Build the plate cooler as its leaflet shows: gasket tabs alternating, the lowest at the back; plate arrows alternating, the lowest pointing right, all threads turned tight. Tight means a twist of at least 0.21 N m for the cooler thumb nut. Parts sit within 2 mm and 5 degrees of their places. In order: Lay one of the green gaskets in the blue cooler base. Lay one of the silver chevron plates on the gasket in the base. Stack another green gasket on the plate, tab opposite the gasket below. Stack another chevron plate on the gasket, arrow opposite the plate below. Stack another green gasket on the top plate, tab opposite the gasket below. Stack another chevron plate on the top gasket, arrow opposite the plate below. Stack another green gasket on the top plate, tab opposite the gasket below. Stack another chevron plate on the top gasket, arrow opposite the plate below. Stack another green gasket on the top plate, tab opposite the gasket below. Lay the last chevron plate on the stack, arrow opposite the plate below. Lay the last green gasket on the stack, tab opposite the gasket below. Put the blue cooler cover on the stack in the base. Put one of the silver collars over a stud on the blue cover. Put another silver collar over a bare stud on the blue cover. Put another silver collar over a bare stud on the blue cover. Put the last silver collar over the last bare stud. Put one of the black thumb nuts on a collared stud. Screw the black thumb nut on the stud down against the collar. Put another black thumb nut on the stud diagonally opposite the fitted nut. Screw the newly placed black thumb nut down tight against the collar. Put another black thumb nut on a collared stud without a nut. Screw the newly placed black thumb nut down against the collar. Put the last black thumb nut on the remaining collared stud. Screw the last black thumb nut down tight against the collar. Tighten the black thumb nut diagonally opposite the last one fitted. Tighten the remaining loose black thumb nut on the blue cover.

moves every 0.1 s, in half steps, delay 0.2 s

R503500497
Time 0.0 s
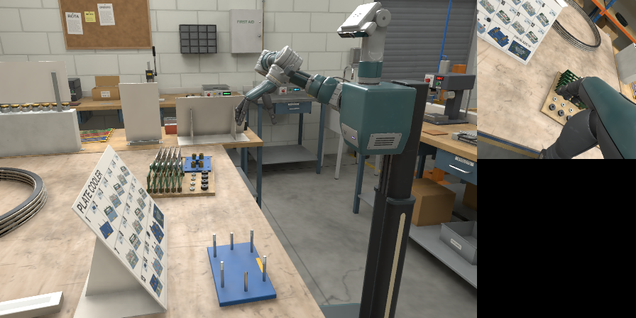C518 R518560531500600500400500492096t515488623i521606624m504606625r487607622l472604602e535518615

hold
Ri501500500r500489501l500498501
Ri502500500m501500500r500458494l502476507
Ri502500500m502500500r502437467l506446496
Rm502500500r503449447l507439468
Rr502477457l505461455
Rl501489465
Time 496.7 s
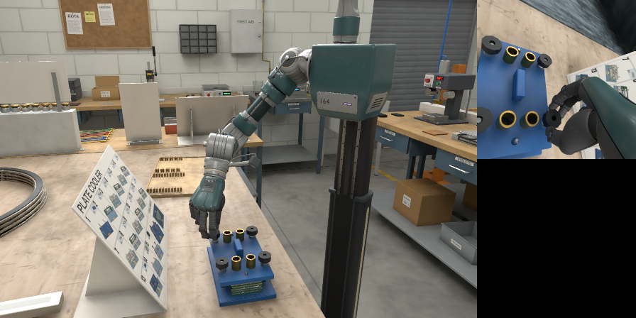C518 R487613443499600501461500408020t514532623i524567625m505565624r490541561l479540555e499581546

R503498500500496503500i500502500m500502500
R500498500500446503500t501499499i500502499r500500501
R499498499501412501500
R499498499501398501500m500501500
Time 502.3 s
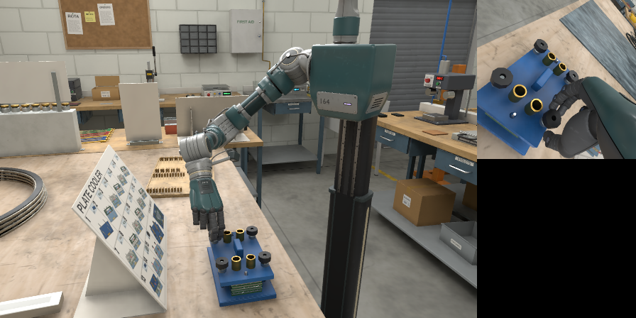C518 R486613443498600501542502409030t515525624i524570625m506570625r491540565l479539559e488570543

R504498502500532500500t500504499i500498500m500499500r499500499
R504498504500574500500t501512497i500493499m500495498r499500497l500501498
R506498503499596499500t502518494i499490498m500492497r500500497l500500497e521530552
R504498502499608499500t503519494i499490498m500490496r500500497e548554537
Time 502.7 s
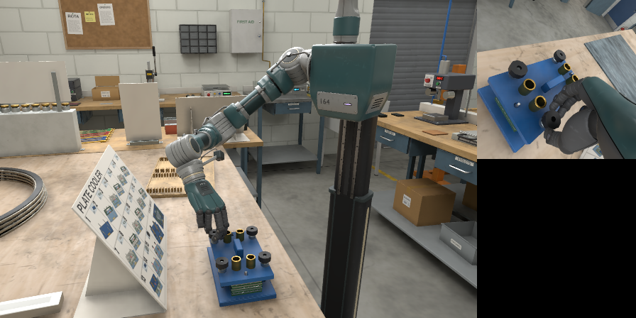C518 R486613443498600500559501419024t514529624i523570625m506566625r490540566l479539560e487568540

R506496500499610499500t504521493i499488497m499488495r500500497l501500497
R506496500499610499500r500500497e570562492
R506496500500608500500t504519494m499489496
R506496500500598500500t501508498i499496499m500496499r500500501l500500501
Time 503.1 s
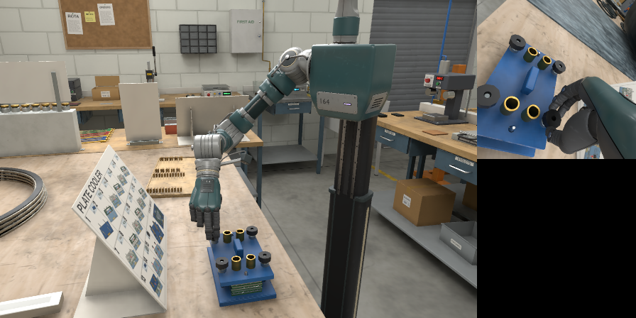C518 R487613443499600501491501400020t514532623i524568625m506565625r490540562l479539556e495577548

R506496500500580500500t500499500i499501500m501501500
R503496500500530500500i500502500m501502500
R501498499501474501500t500499500i500502500m501502500
R499498499500428503500t501498500i500502500m500502500
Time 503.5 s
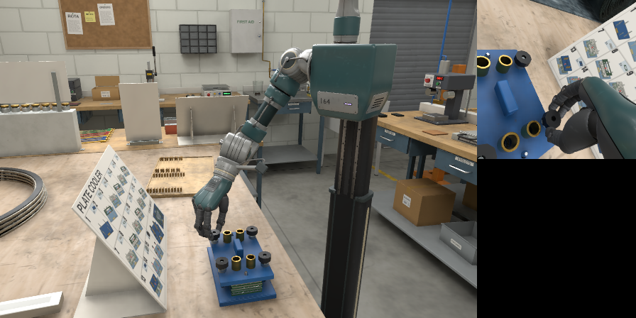C518 R487612443499600500431500428021t513531624i524568625m506566625r490540562l479539556e508587541

R499498499500406503500i500502500m500502500
R499498499499394501500
R500498497500390500500
R500498497500390500500t500498500i500498500r500500501l500500501
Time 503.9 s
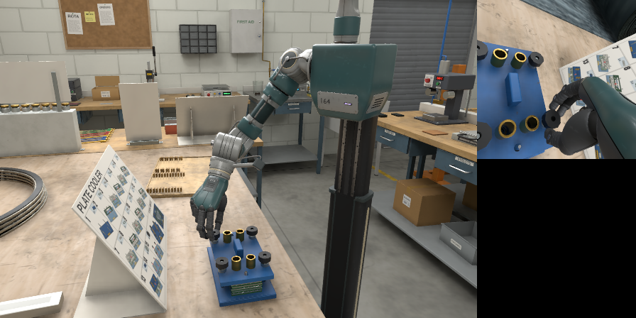C518 R487613443498600501463500407027t514528624i524571626m506569625r490540562l479539556e500582546

R502498496499392501500t501500500i500499500m500499500r500500504l500500503
R503500497497404500500t501503500i500495500m500495500l500500503
R504500499499420499500i500499500
R506498500500466500500t500499500i500499500m500499500
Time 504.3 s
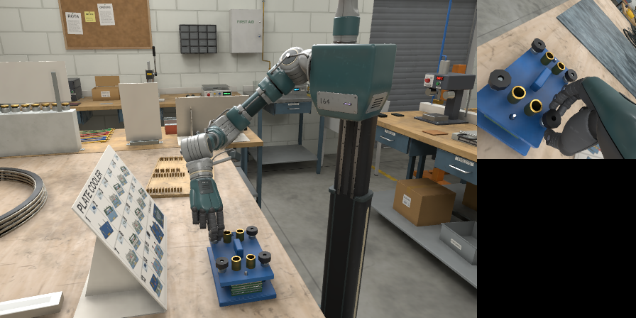C518 R486613443498600501547502412027t514527624i524571626m507569625r490540565l479539558e488570541

R504498502500522500500t501509498i499495499m500497498r500500499l500500499
R504498504501568499500t502517495i499491498m499494497r500500497l501500497
R504496504500594497500t502513496i499494498e521530552
R504496502499604499500t503513496i499492498m500493497r500500497l501501497
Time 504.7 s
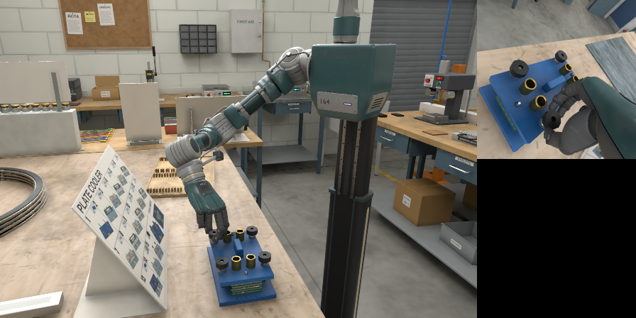C518 R486613443498600500561501421024t514528624i524568625m507566625r490540566l478539559e487569539

R506496500499606499500t503515495i499491497m500491496r500500497l501500498
R506496500500606500500t503517494i499489497m500490496r500500497l500500498
R506496500500608500500t503520493i498488497m499489496r500500497l500500498e564556478
R506494500499602501500t501510497i499494499m500495498r500500499l500500499
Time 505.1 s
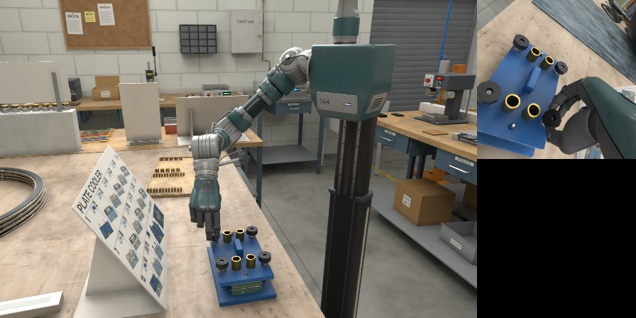C518 R486613443499600501496501400021t514531623i524568625m506566625r490540562l479540555e493576548

R506494500499588501500t500499500i500501500m500501500r500500502l500500501
Rt500499500i500501500r500500502
R501496499501490501500t500498500i500502500m500502500
R499496499501440501500
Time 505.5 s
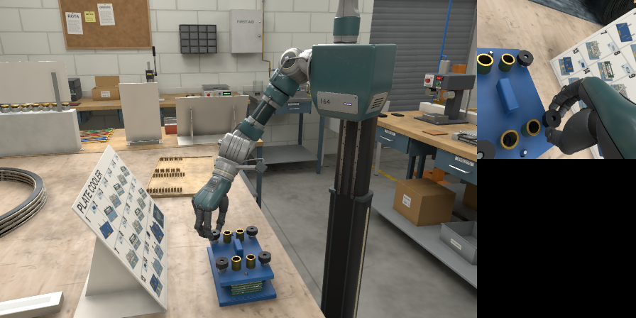C518 R487613443499600500433500426022t514531623i524569625m506566625r491540560l479540554e506586542

R499498499499410501500i500501500
R499498499499398501500i500499500
R500498497499394501500t501497500r500500502l500500502
R502498496499394501500
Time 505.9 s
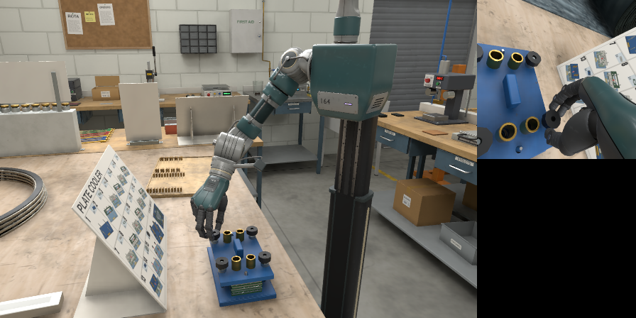C518 R487613443499600501458500409026t514529624i524571625m506568625r491540562l479540555e500582546

R503500497500394500500
R501500499500398500500t500502501i500496500m500497501r499501503l500499503
R503500497499412499500i500499500m500496501
R504498499499444499500t500503501m500496501
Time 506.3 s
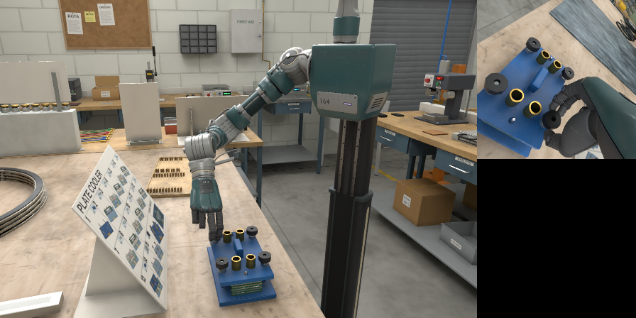C518 R486613443498600501532502405028t515526624i524570625m506568625r491540563l478540557e488571545

R504498502500500500500t500502499i499497499m500499499
R504498504500552500500t501512496i499493498m500495497r500500498l501501498
R504498504500586500500t502518494i499490497m500493496r500500497
R506496503499600499500t503519494i499489497m500490496l501501497e535544546
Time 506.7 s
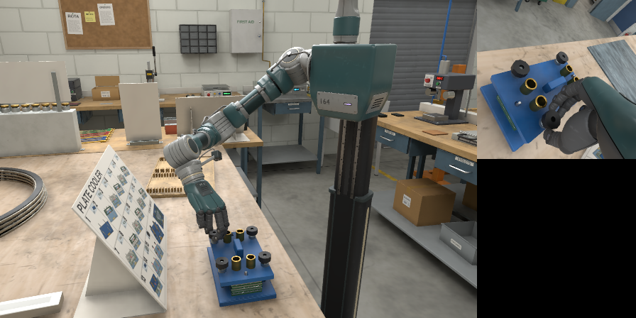C518 R486613443499600500564501424025t515527625i524568625m506566626r490541566l478539560e486567538

R506496503499608499500t504519494i498488497m500489496r500500497l501500497e559562527
R507496502499612499500t504521493i498487497m499488495r500500497l501500498
R506496500500612500500l500500498
R506496500500606500500t503514496i499491498m500492497
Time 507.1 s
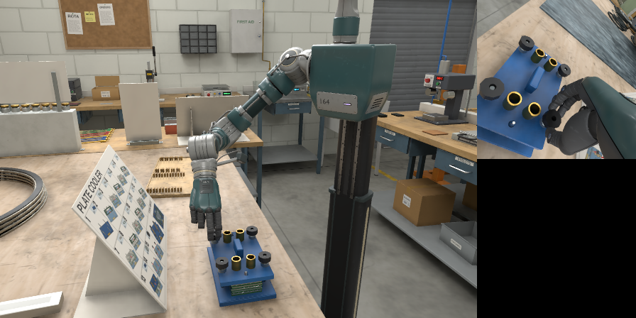C518 R486613443499600501504501400022t513530623i524568625m506566625r490540563l479540556e493576547

R506496500500592500500t501503499i499498499m501499499r500500501l500500501
R506496500500562500500t500499500i500501500m501502501
R503496500501506501500t500499500i499502500m500502501
R501496499500454503500t500498500i500502500m500502500
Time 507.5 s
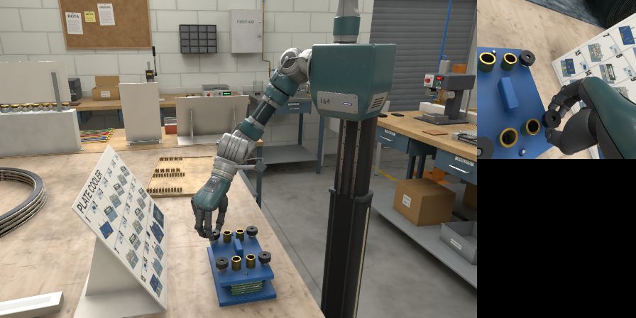C518 R487613443499600500436500423022t514530624i525568625m506565625r490540561l479540555e506586542

R499498499500418503500
R499498499499402501500
R500498497500394500500t500498500i500499500m500501500r500500501l500500501
R500498497500392500500t501498500i499499500r500500502l500500502
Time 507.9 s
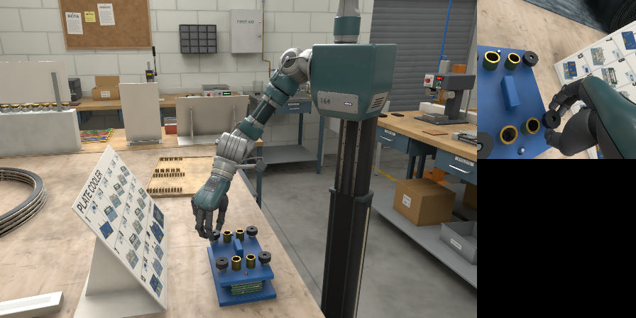C518 R487613443498600501453500412027t514528624i525571625m506568625r490540562l479540556e502583545

R502500496499392501500e456456473
R503500497497396500500t501502501i499496500m500497500r500500503l501499503
R504498499499410499500i500495500m500495500
R501496499500430500500t501503500i500498500
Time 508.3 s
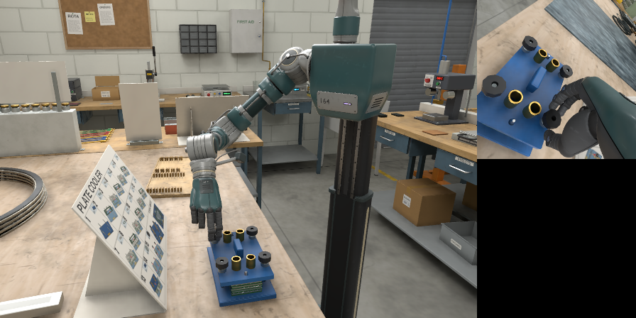C518 R486613443498600501527502404029t514526624i524570625m506569625r490540564l478540558e490572545

R503498500500458500500i500497499m500499499
R504498502t501510497i499493498m500497498r500500498l500501498
Rt501519494i498489497m500493497r500500497l500500497
Rt502523492i498487496m500490496l501500497
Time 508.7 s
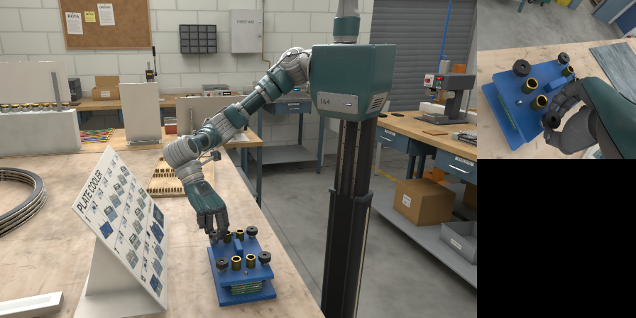C518 R486613443499600500570501429024t515528624i524569626m506566625r490540566l479539560e487568536

R504498502500506500500i498487496r500500497l501501497
R504498502500530500500t503522493i498485496m500489496r500500497l501501497
R504496502500558500500
R503496503500582500500t504522492r500500497l500500498
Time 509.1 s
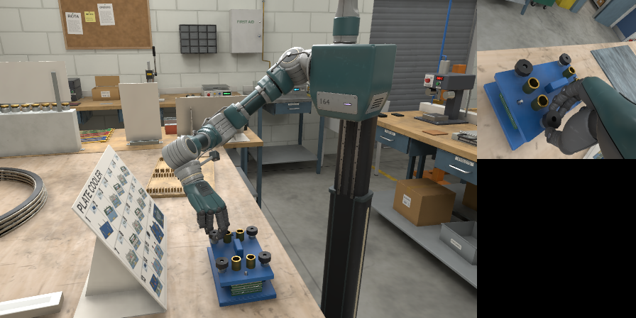C518 R486613443499600500570501429021t514531623i524568625m506565624r490540563l479539556e487568536

R503496503501598499500
R504496502499608499500t506520493i499487496r500501497l500500498e534538534
R504496502499610499500t506519493i499488496m499490496l500501498
R504496502499610499500t505518494r500501498
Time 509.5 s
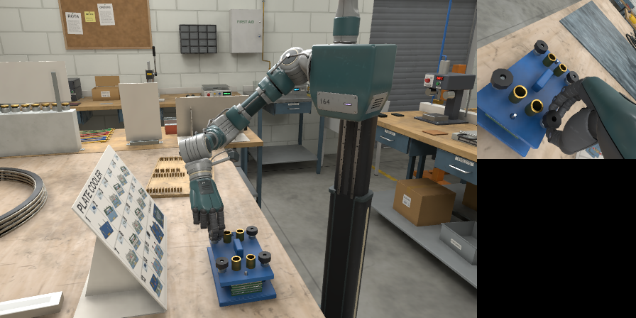C518 R487613443499600501525501403020t513531623i524567625m507565625r490540559l479540554e489572546

R506496500500606500500t504513496i498491498m499493498
R506496500500594500500t501504499i499497500m500498500r500500501l500500501
R506496500500570500500t499499500i499500500m501501500l500499501
R503496500500518503500t499499500i500501500m501502500
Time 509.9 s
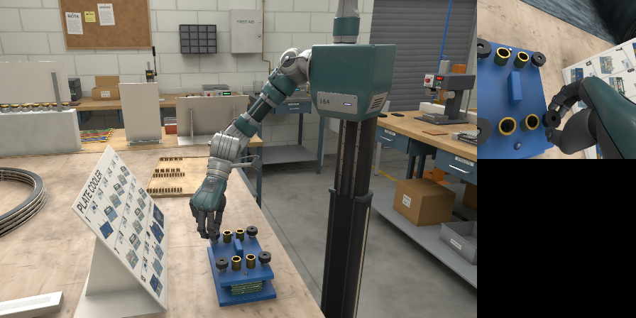C518 R487613443500600500451500413020t514531624i525568625m506564624r490541557l479541552e500582545

R501496499500464503500t500498500i500501500m501502500
R500498500500422503500t500498500i500502500m500502500
R501498499501402501500t500498500i500502500m500503500
R500498497500394500500
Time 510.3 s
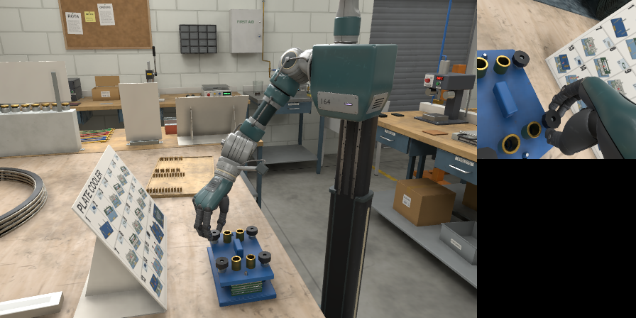C518 R487612443499600500443500418025t513528624i524570626m507567625r490541558l478540553e501583545

R502498496499394501500
R502498496499394501500t501498500i500499500r500500502l500500502
R503498497500394500500t502500500i499496499m500499500r500499508l501499507e470464457
R503498497499406499500t502503500i499493499m500495500
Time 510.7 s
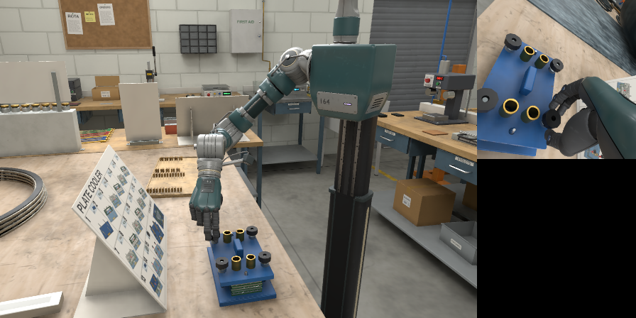C518 R486613443498600501504501400029t513527624i524572626m507570625r490541558l478540553e491574547

R504498496499422499500
R503498500499472499500t500503501i500501500m500495500
R503498503500528500500t500501500i500499500m499500500
R504498504500572500500t500512497i499494499m499496498r500501498l500501498
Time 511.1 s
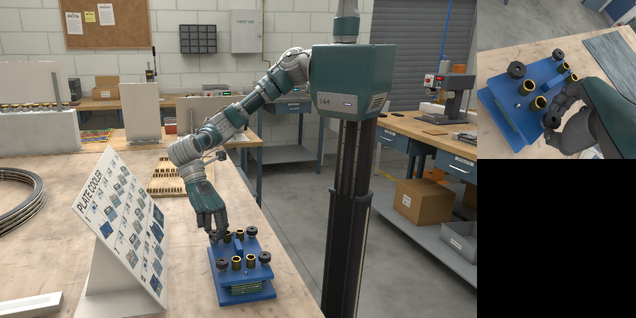C518 R486613443498600500565501424024t515528624i524567625m507566625r490540566l479539559e487568538

R503498503500594500500t502519493i499489497m499491496r500500497l500500497
R504498502499606499500t503522492i498487496m500488495e544548538
R504498502499610499500r500500497l501500497e562564516
R506498500499610499500t504522492i498486496m500487495r500500497
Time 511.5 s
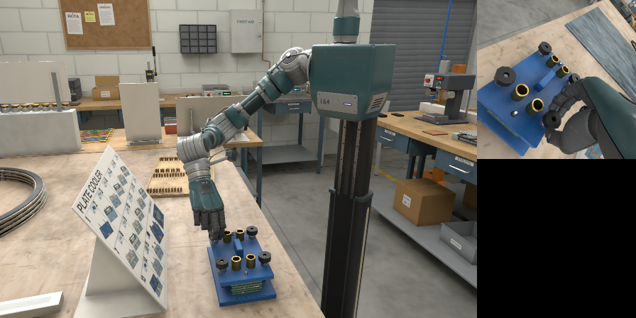C518 R486613443498600501532501405021t514531624i524567625m506566625r490541564l479539558e488570545

R506496500500610500500t504519494i498487497m499488496
R504496502500600500500t501509498i499494499m499495499r499500500
R504498502500582500500t499500500i500501500m500501500r500500502l500500502
R503498500501534501500t499499500m501502500
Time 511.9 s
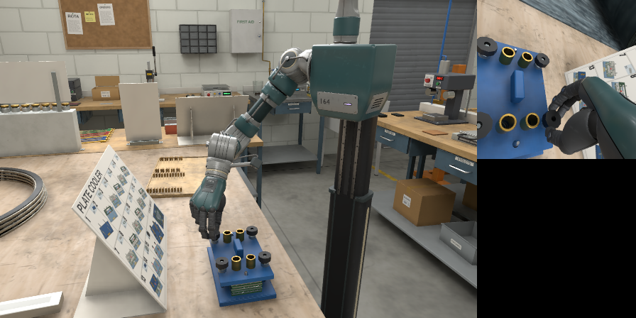C518 R487613443499600500456500410020t514531624i524567625m507565625r491540561l479539555e501583546

R500498500501478501500t500499499i500502499m501502499
R500498500501432501500t500498500i500502500m500502500
R500498500500406503500t500499500m500502500
R501498499499394501500t500499500
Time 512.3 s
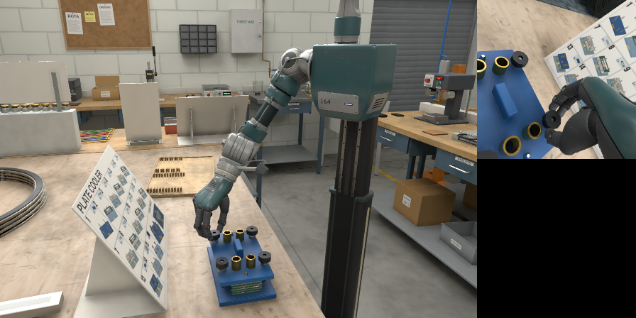C518 R487612443499600500434500424024t514529624i524569625m507567625r491540563l479539557e506586542

R502498496499390501500
R502498496500390500500
R502498496500392500500t501498501i500498500r499500503l500500502
R503498497497402500500t501503501i500494500m500495500l500500503
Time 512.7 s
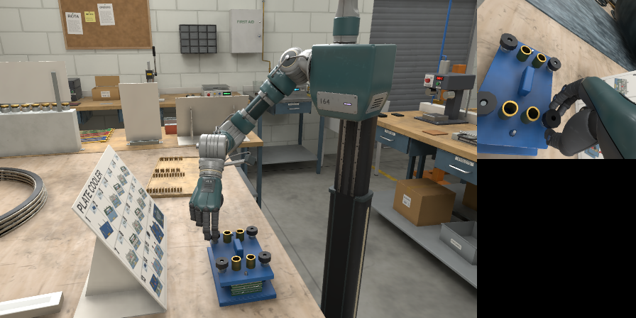C518 R487613444498600501500501400027t514528624i524571626m507569625r491540563l479539557e493576547

R504498499497416500500i500498500
R503498500499460499500m500495500r500500501
R504498502501518499500t501506498i499495499m500498499
R504498504501566499500t501515495i499491497m499495497r500500497l500500497
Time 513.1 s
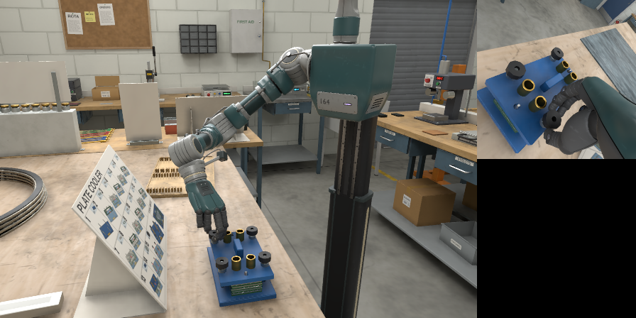C518 R486613443498600500564501423024t515528625i524568626m507567626r490540566l479539559e487568539

R504498504500592500500t502516495i499491498m499494497e522530553
R504496502499604499500t503516495i499491498m499492497r500500497l501500497e547554541
R506496500499610499500t504519494i498488497m500490496r500500497l501501498e563564520
R506496500500610500500t504522492i498486496m500488495l501501498
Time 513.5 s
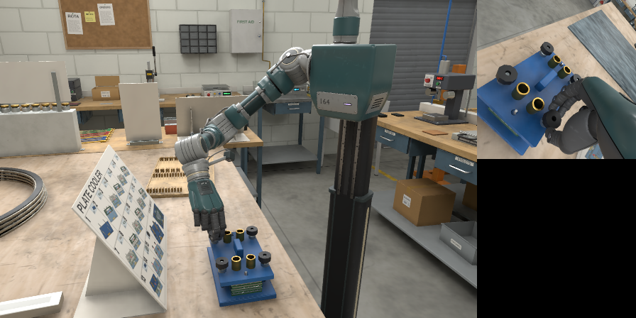C518 R486613443499600501535502406021t513531624i524568625m506566625r490540564l479539557e489571545

R506496500500610500500t504523492i498485496m500488495r500500497l500500498
R504496502499602501500t502512497i499493498m500494498r500500499l500500499
R504496502499588501500t500499500i500501500m499500500r500500501l500500501
Rt500499500m499501500
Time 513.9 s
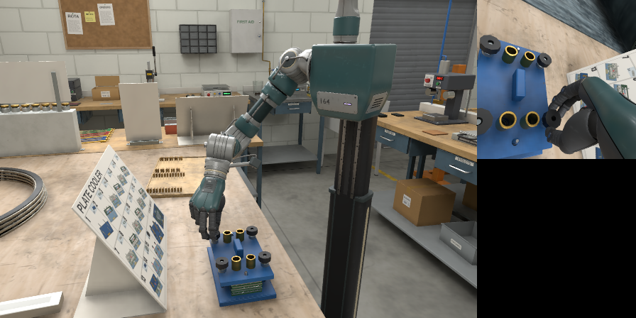C518 R487613443500600501451500413020t514531624i524567626m507566625r490540561l479540555e505586544

R501496499501490501500t500498500i500502500m500502500
R500496500501440501500t500498500i500502500m500502500r500500501
R499498499500410503500i500502500m500502500
R499498499499396501500t500497500m500501500r500500501l500499501
